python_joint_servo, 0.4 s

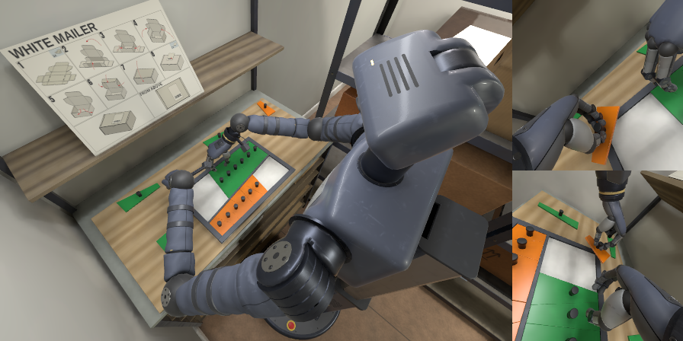R joints 40 22 -48 87 57 -65 -21, 548 -31 87, -1 3 -100, 47 88 2, 35, tips 15 22 124, 24 72 126, 6 72 125, -9 40 64, -22 39 56. L joints 38 31 -50 96 25 -69 39, 586 141 88, 1 1 -100, -99 17 -1, 6, tips 15 -35 124, 24 -56 125, 6 -57 125, -10 -42 56, -22 -41 51. Torso joints 827. Base. Camera 82 324 889, 34 -45 -83, -78 -62 1
right.servo_j([0.696, 0.389, -0.837, 1.527, 0.996, -1.127, -0.362])
right.gripper.move(0.035)
right.move_thumb(0.015, 0.022, 0.124)
right.move_index(0.024, 0.072, 0.126)
right.move_middle(0.006, 0.072, 0.125)
right.move_ring(-0.009, 0.040, 0.064)
right.move_little(-0.022, 0.039, 0.056)
left.servo_j([0.664, 0.543, -0.873, 1.683, 0.438, -1.212, 0.673])
left.gripper.move(0.006)
left.move_thumb(0.015, -0.035, 0.124)
left.move_index(0.024, -0.056, 0.125)
left.move_middle(0.006, -0.057, 0.125)
left.move_ring(-0.010, -0.042, 0.056)
left.move_little(-0.022, -0.041, 0.051)
torso.move(0.827)
base.move(0.000, 0.000, 0.000)

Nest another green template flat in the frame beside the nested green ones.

right.servo_j([0.776, 0.408, -0.746, 1.277, 0.968, -1.069, -0.322])
right.move_thumb(0.015, 0.022, 0.125)
right.move_index(0.024, 0.072, 0.125)
right.move_middle(0.006, 0.073, 0.125)
right.move_ring(-0.009, 0.040, 0.066)
right.move_little(-0.021, 0.039, 0.059)
left.servo_j([0.717, 0.556, -0.988, 1.719, 0.782, -1.053, 0.167])
left.gripper.move(0.000)
left.move_thumb(0.016, -0.047, 0.120)
left.move_index(0.023, -0.049, 0.123)
left.move_middle(0.006, -0.052, 0.122)
left.move_ring(-0.010, -0.043, 0.056)
left.move_little(-0.021, -0.041, 0.051)
